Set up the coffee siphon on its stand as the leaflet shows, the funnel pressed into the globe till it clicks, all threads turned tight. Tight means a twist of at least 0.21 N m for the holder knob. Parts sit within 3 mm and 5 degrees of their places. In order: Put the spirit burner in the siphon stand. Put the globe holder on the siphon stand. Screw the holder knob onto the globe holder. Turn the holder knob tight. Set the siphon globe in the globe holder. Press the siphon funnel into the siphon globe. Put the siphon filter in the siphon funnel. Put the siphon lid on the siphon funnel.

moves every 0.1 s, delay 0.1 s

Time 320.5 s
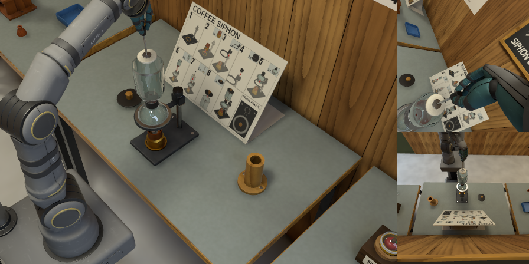C549 R466675490501600507524493597007t512529605i518550605m503547605e423658400

R501512499
R501524498500501500500t502511496
R501536498
R501542498
R500545499
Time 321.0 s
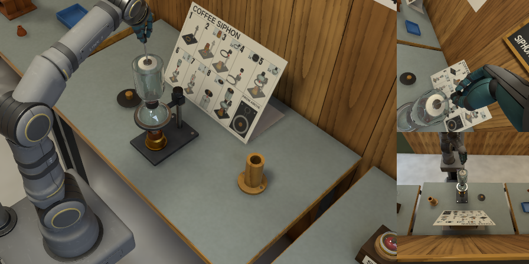C549 R466683490501600507525493597007t512529604i518550605m503547605e420658398

R500547499
R500547499
R501545500
R501539500
R500531500
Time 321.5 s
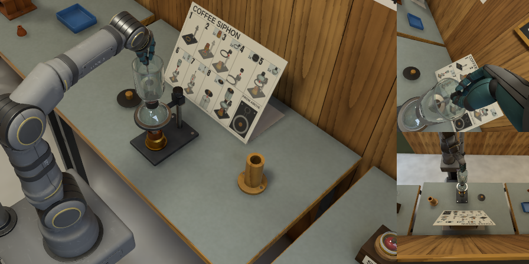C549 R466701490501600507525493597007t512529604i518550605m503547605e417658396

R500522500
R500515499
R501509500
hold
Rt503511497
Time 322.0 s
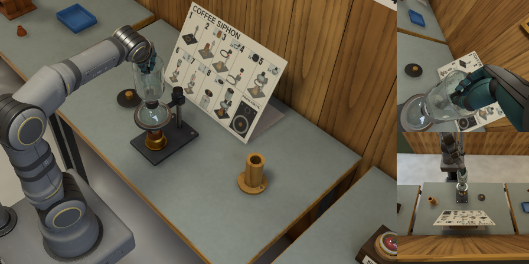C549 R466709490502600507525493597007t512529604i518550605m503547605e418658396

hold
hold
R500500500500499500500t501506499i499495499m500498500
Rt499500500i500499500m500501500
Rt499499500i500501500
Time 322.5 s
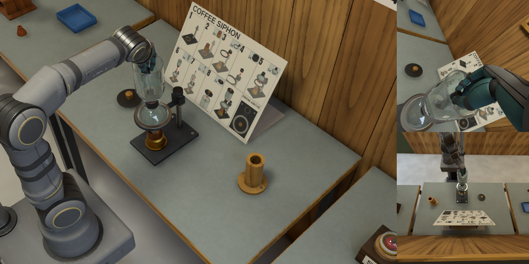C549 R466709490502600507524493597007t513529605i518550605m503547605e418658396

R500501500500499500500t500499500i500502500m500502500
Rt500498500i500502500m500503500
R501500500500499500500t500497500i500503500m500503500
R501493499t500497499
R501485499m500502500
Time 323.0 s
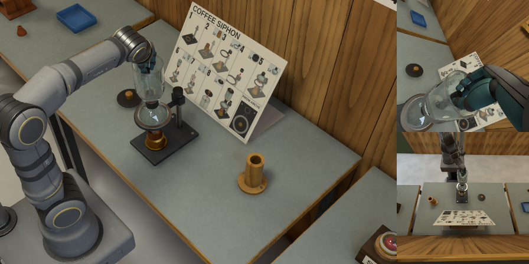C549 R466709490502600507523493597014t512526605i518554606m503551605e418658396

R500479499
R500479500m500502500
R500485500i500499499
Rm500502500
hold
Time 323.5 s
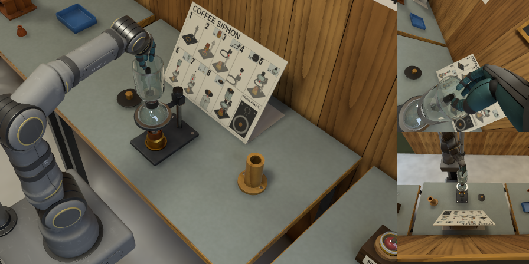C549 R466702490502600507523493597017t512524604i518554605m503553605e418658396

R501500500i499500500
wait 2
R492495510t500494500i500507500m501507500
R483489522t500488500i500513500m501512500
R471487538t500483500i500517500m500517500
R464492549500501500500t500485500i500515500m500515500
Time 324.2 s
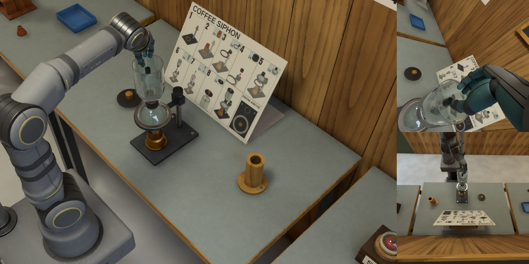C549 R464700492502600507523493597027t512520604i518559605m503560605e418658397

R462507556500502500500
R464522557
R470540553500503500500
R477552547500503500500e532511535
R483562540500504500500e527514536
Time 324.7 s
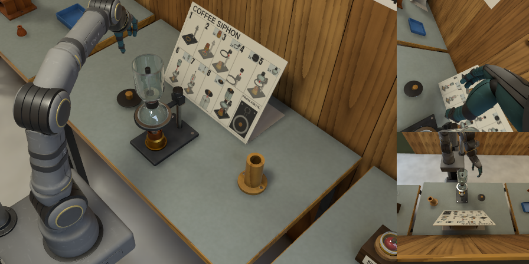C549 R451703513502600506525494597057t512505604i518574605m503574605e429660407

R488568534500505501500
R491571530500506501500
R493573528499507500500
R494574526499507500500
R495574525499508500500
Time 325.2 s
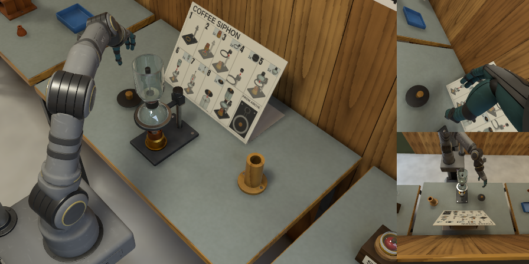C549 R445729527501600504532495595057t512505604i518574605m503574605e438666423

R494574525499508500500
R494573525498509500500
R493573525498510500500
R493571523498510501500
R494562519499510500500
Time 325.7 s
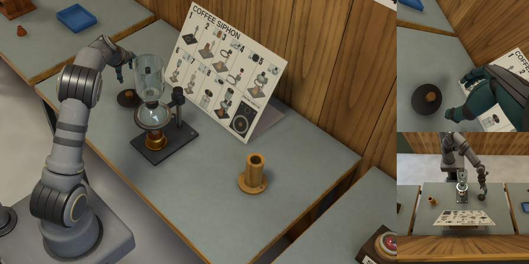C549 R442758537501600501543498590057t512505604i518574605m503574605e436678441

R496549513499508500500
R498530507
R500515503
hold
R501502500
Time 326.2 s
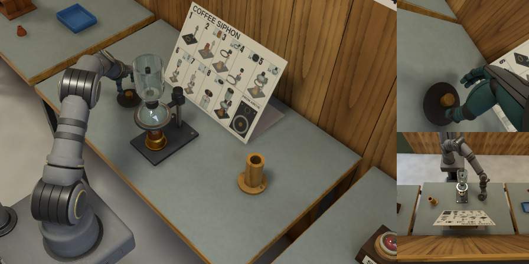C549 R440776543500600500552500586057t512505604i518574605m503574605e432690451

hold
hold
R501509499t501508500i500493500m500494500
R501518499t501513500i500488500m500489500
R501525499t500513500i500487500m500488500e501512506
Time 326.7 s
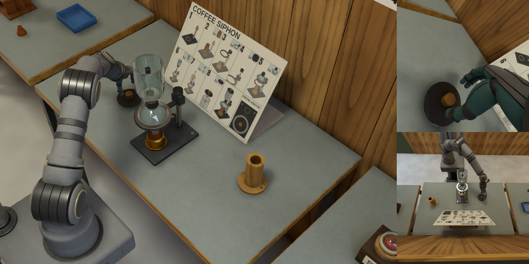C549 R440778543500600500552500585051t513508604i518571605m503572605e432691451

R501524499t500511500i500488500m500488500
R501517499501500501500t500510500i500488500m500488500
Rt500509500i500490500m500489500
Rt500507500i500495500m500495500
Rt500500499i500498500m500500499
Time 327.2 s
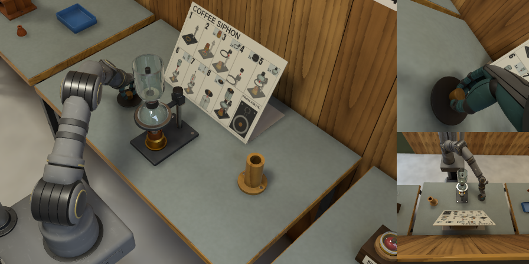C549 R440785543500600501552500586020t513522605i518555606m503554605e432695453

Rt501507498i500494498m500499499
Rt501513495i499490496m500496498
Rt502516495i499489496
Rt502517495i499488496m500495498
Rt502516496
hold
Rt501513496i500490497m500497499
Rt501510498i500491498
R501494500t501510497
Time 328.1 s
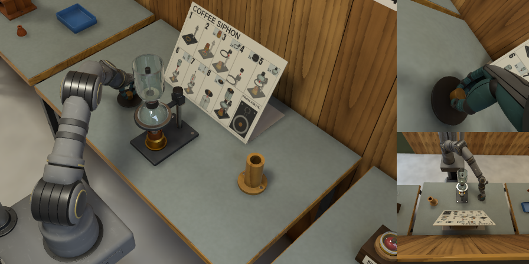C549 R440785543500600501552500586017t513524604i518554605m503553604e432695453

R501481500
R504464498500501500500t501511497
R507448494
R510437491
R512432488500501500500t502513497i499490497
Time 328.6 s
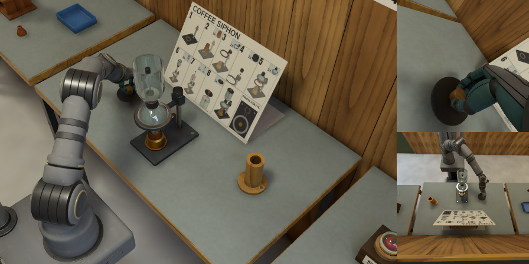C549 R441776542500600501552500585018t512523604i518554606m503553604e433690450

R512430487499501500500t502515496i499489496m501496499
R512430487t502516495i499488496
R511430487499501500500
R511430486
R510430485500502500500
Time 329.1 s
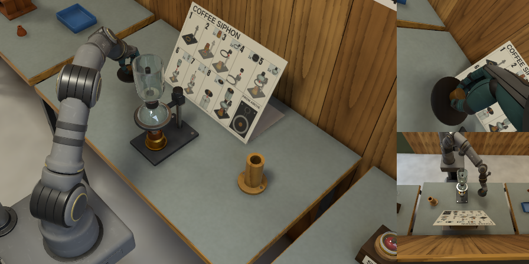C549 R446749538500600500553500585017t512523604i518554605m504553605e436677439

R510430484
R510431483500502500500
R510431481500502500500
R510432478
R511434474499502500500
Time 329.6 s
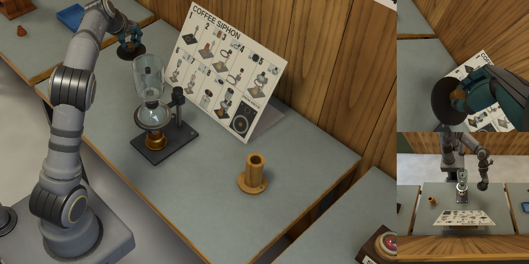C549 R450721531500600501555499583017t513523604i518554605m504553605e435669429

R513437468499502500500
R516442462499502500500
R519451454500502500500
R522463447500502500500
R525478441500503500500
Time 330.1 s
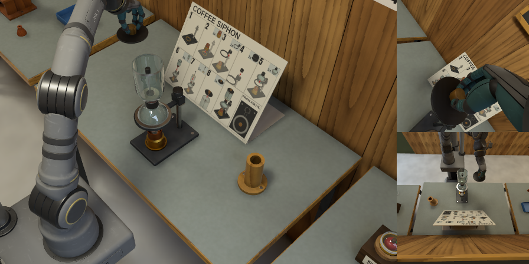C549 R455696518500600500557500582017t513523604i518554605m504553605e433663418

R526493438
R525504442499503500500
R521510452
R515510467
hold
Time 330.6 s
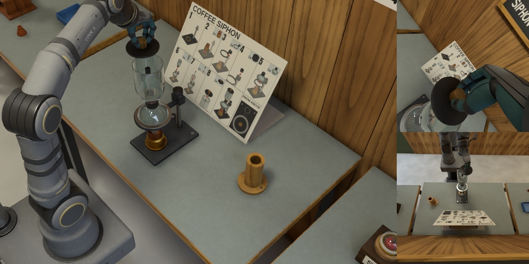C549 R465692496500600501560499580017t513523604i518554605m504553605e423659401

R504503493
Rt502510497i500491497m500497499
hold
hold
R501507500501500501500t502511497
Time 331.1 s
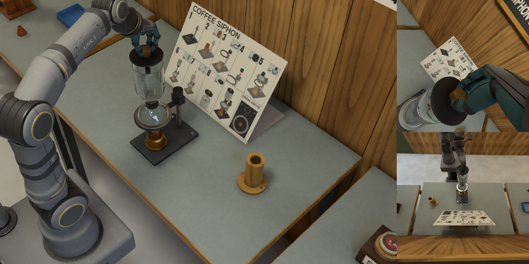C549 R467693491500600500560500580018t513523604i518553605m504553605e421658398

R501514500502500503500
R501517500
R500516500
R500513500
R500510500
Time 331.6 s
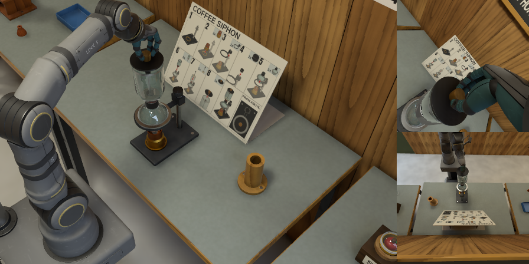C549 R467698491498600502560500580018t513523604i518553605m504553605e421658397

hold
hold
R500502500
hold
hold
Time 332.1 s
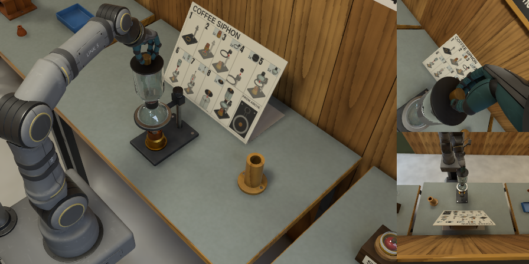C549 R467700491498600502561500580018t513523604i518554605m504553605e421658397

hold
Rt501506499i499496499m500499500
Rt499500500i500499500m500500501
R501500500500499500500t500499500i500501500m500501500
Rt500498500i500502500m500502500
Rt500498500i500502500m500503500
R500499500500499500500t500498500i500503500m500503500
R500490499t500492500i500509500m500510500
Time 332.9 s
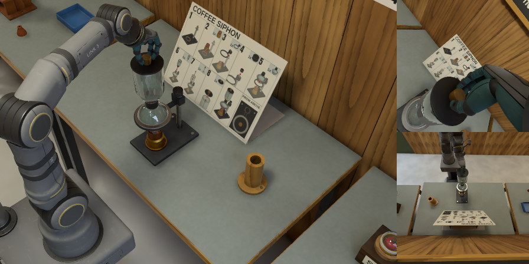C549 R467700491498600502560500580023t513520604i518556605m503555605e421658397

R499479498t500487500i500514500m500515500
R497469493i500513500m500514500
R493465486t500493500
R488468476
R485473469
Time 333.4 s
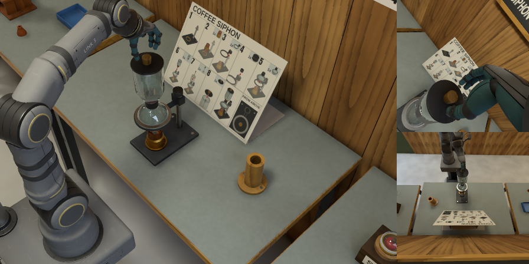C549 R466692490498600502559500581050t513508604i518570606m503570605e420658396

R482481464i499501500e471504476
R481486462
R482491465
R485494471
R490497482
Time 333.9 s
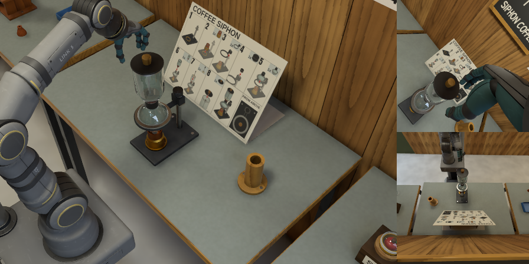C549 R459684476498600502559499581052t513507604i517572606m503571605e410660387

hold
R499500497
hold
hold
hold
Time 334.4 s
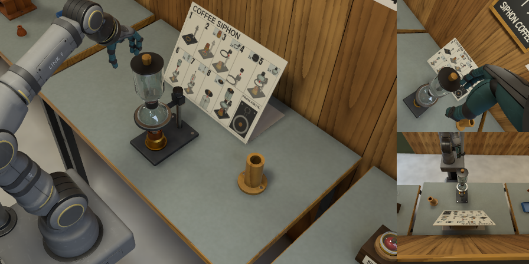C549 R456683471498600502559500581052t513507604i517572606m503571605e406661384

hold
hold
hold
hold
hold
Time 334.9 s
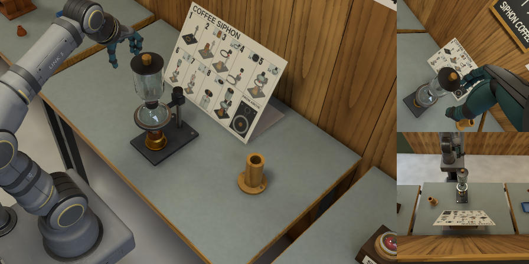C549 R457683471498600502559500581052t513507604i517572606m503571605e406661384

done
